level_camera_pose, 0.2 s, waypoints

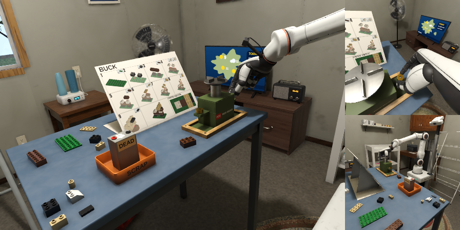R 226 301 931, -50 86 5, 8 -1 100, 13, tips 20 43 177, 22 89 178, 10 64 89, -14 60 80, -31 59 72. Base. Camera 398, -3 37 93, 100 9 0
R556575483450586505508499600013t500500500i500500500m500500500r500500500l500500500 B500500500

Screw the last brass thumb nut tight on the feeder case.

R557575483449586498494499600014t500499500i500502500l501500501
